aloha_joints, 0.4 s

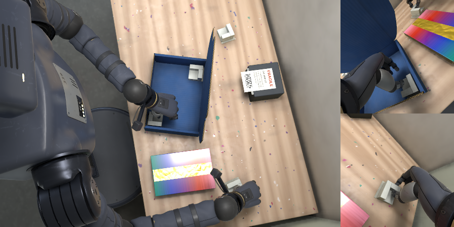R joints 0 21 3 88 26 -53 -8, 502 -348 34, 0 0 -100, 100 6 0, 3, tips 15 34 124, 16 60 125, 7 45 63, -10 42 57, -21 42 51. L joints 8 20 -63 109 -3 -68 45, 330 -24 56, -9 -3 -100, -90 42 7, 16, tips 15 -25 124, 15 -69 125, 6 -43 74, -10 -40 66, -22 -39 60. Torso joints 859. Base. Camera 259 -268 1266, 8 20 -98, 95 -32 1
[0.144, 0.345, -1.104, 1.911, -0.060, -1.185, 0.783, 0.17, 0.015, -0.025, 0.124, 0.015, -0.069, 0.125, 0.006, -0.043, 0.074, -0.010, -0.040, 0.066, -0.022, -0.039, 0.060, 0.000, 0.365, 0.052, 1.541, 0.451, -0.921, -0.144, 0.03, 0.015, 0.034, 0.124, 0.016, 0.060, 0.125, 0.007, 0.045, 0.063, -0.010, 0.042, 0.057, -0.021, 0.042, 0.051, 0.859, 0.000, 0.000, 0.000]

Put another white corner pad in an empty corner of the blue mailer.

[0.158, 0.348, -1.092, 1.950, -0.035, -1.228, 0.768, 0.17, 0.015, -0.024, 0.124, 0.015, -0.069, 0.125, 0.006, -0.043, 0.074, -0.010, -0.041, 0.065, -0.021, -0.039, 0.060, 0.000, 0.365, 0.051, 1.541, 0.450, -0.921, -0.144, 0.00, 0.016, 0.047, 0.119, 0.018, 0.047, 0.120, 0.007, 0.045, 0.062, -0.011, 0.042, 0.057, -0.021, 0.041, 0.051, 0.859, 0.000, 0.000, 0.000]
